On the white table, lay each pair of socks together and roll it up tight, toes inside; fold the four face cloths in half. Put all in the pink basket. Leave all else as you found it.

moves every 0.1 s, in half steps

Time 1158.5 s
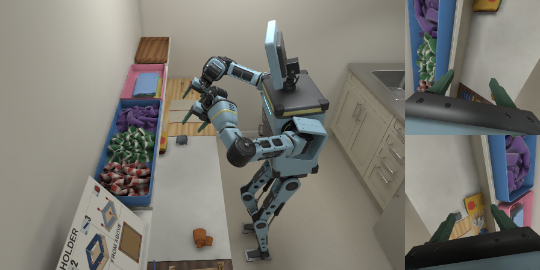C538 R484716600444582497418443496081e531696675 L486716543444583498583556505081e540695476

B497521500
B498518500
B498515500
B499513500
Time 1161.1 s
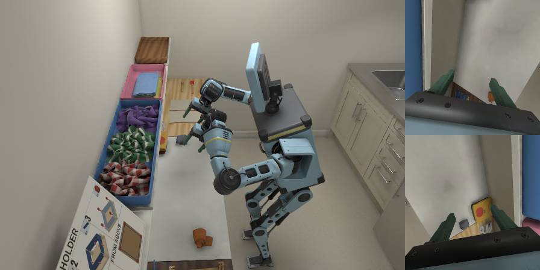C538 R485741590446584497416445496081e519730661 L487741533446584498584554505081e527730466

R502536501502500501500e485550494 L501536498e486550504
R500534500e487546495 L500534500e487546502
R500536500499500502500e490544497 L500536500e490540502
R500536500e491540500 L502536501e492538498
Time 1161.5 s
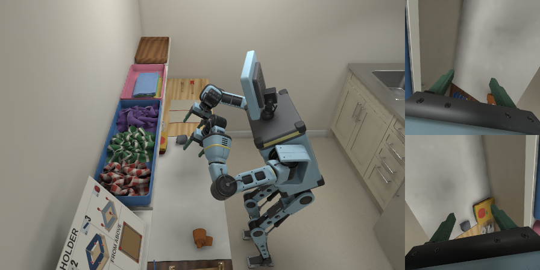C538 R485749590445583497417445496081e516741660 L488749533445584497584555505081e524740467

R500534500e491534500 L502534501e492534498
R502540501e493538501 L502540501499500502500e493540496
R502538501502500501500e493536501 L500538500e495538497
R500536500e495534502 L500536500e496534495
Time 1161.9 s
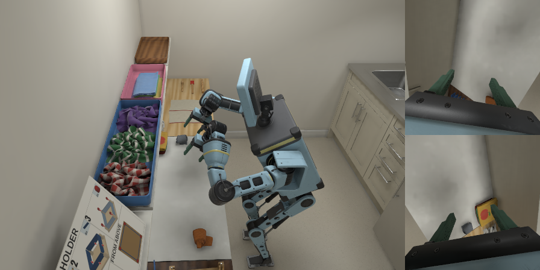C538 R485757590444583497417444496081e514749660 L488757533444583497583556504081e523748467

R500532500e496530500 L500532500e495530497
R500534500e495532502 L500534500e496532495
R500534500e495534502 L501534498502500501500e495534497
R500524500499500502500e494528499 L501526498e496530500
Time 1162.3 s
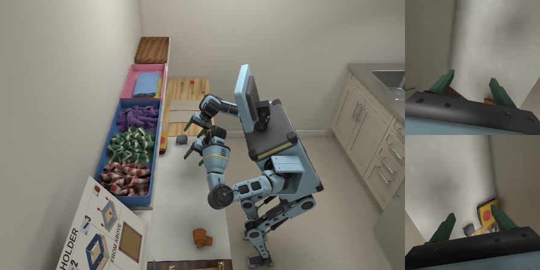C538 R485764590444583497417444496081e513755660 L488764533444583498583556505081e522755466

R500512500 L500514500
R503504499 L502504501
hold
R500504500
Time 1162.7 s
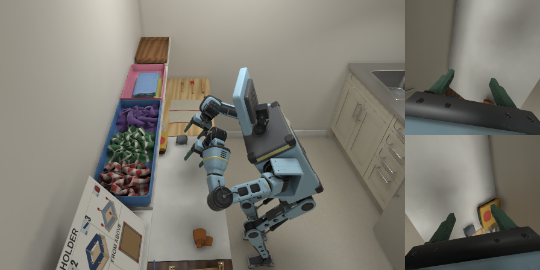C538 R486765590444582497418443496081e513757660 L488765533444583498583556505081e521757466

hold
hold
R500508513496506498500e508496518 L500506487501500498500e510494481
R498514529493514496500e519488537 L504514471503500495500e523490458
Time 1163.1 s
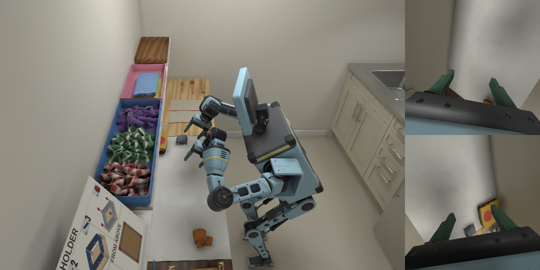C538 R485766591444583497417444498081e513757662 L488766532444583498583556505081e522756464

R498520542488522496500e528484554 L508520456505502491500e538484437
R496526550487526495503e535484562 L510524447507502488503e548482431
R496528554485526494500e542484566 L509524441507500488500e553484426
R498528555483528493504e544486562 L509524441507502488500e553496435
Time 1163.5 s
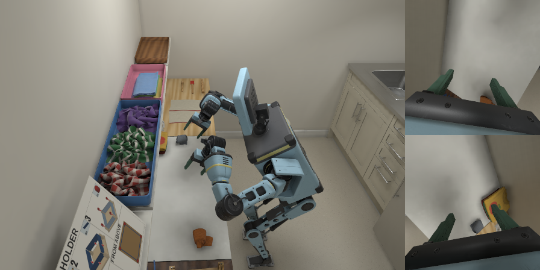C538 R484771602447584499417448518084e521753674 L490771521451587502587549507084e532753450

R498528555483528493500e541498554 L511524442508502486500e548516444
R495526556484528491500e534518546 L509526441508500486500e548520449
R495528556486528492500e533526540 L509526441507500488500e548520453
R495528556485528494503e536524539 L508526443507502488504
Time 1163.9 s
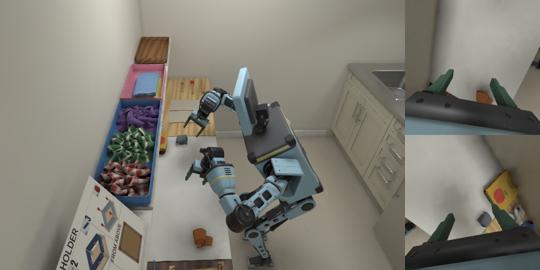C538 R483777614451587499420456542085e529756685 L492776508459591507591540508084e543756439

R496526554485528494500e538516539 L509524441507502488500
R496528554485528494500 L509524441507500488505
R494528554485526494500 L511524442507500488500
R495530552486526492500 L510526444505502487500
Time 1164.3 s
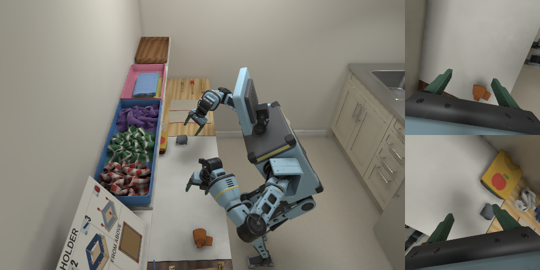C538 R482783626455589499429465562088e537760693 L494781496468594513595531509089e554760431

R495530547486530492500 L507528445504502488500
R494532545488530493503 L507532445506502489500
R492534541488530496500 L508534447507502488500
R493536539489530494500 L508536447507502488503
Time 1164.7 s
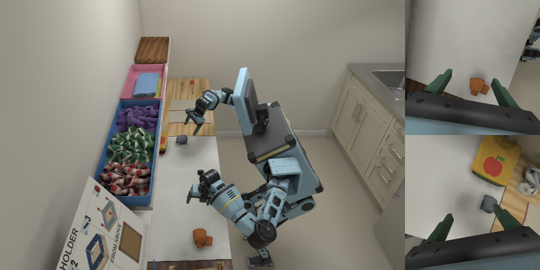C538 R480790636459591499444476579091e544763698 L496788484477596517597522508089e563763426

R493536539489528494500 L507538449506502489500
R493536539489530494500 L507540449506502489500
R493534539489530494500 L506540451508502489500
R494534537488530493503 L506540451507502488500
